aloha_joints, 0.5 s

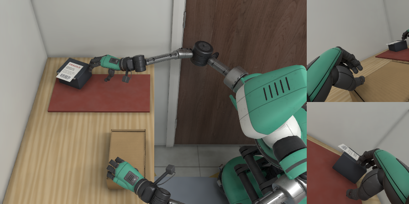R joints 139 64 -98 80 39 -55 61, 801 -502 908, 48 -29 -83, 70 -43 56, 71, tips 15 5 124, 21 88 125, 4 92 125, -12 93 122, -28 91 108. L joints 108 20 -39 57 101 -53 -21, 813 25 947, 17 -72 -67, -61 45 -65, 13, tips 15 -33 125, 21 -61 125, 4 -60 126, -13 -61 122, -28 -63 109. Torso joints 24. Base. Camera 885 689 2024, -19 -64 -75, -96 28 0
[1.878, 0.351, -0.681, 0.994, 1.761, -0.921, -0.367, 0.13, 0.015, -0.033, 0.125, 0.021, -0.061, 0.125, 0.004, -0.060, 0.126, -0.013, -0.061, 0.122, -0.028, -0.063, 0.109, 2.426, 1.121, -1.702, 1.396, 0.677, -0.968, 1.072, 0.74, 0.015, 0.005, 0.124, 0.021, 0.088, 0.125, 0.004, 0.092, 0.125, -0.012, 0.093, 0.122, -0.028, 0.091, 0.108, 0.024, 0.000, 0.000, 0.000]

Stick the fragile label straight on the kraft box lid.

[1.878, 0.350, -0.681, 0.992, 1.762, -0.921, -0.369, 0.13, 0.015, -0.033, 0.125, 0.021, -0.060, 0.126, 0.005, -0.060, 0.126, -0.013, -0.061, 0.122, -0.028, -0.063, 0.109, 2.319, 0.996, -1.696, 1.292, 0.279, -0.872, 1.373, 0.34, 0.015, 0.025, 0.124, 0.021, 0.072, 0.125, 0.004, 0.069, 0.125, -0.012, 0.070, 0.122, -0.028, 0.074, 0.109, 0.024, 0.000, 0.000, 0.000]
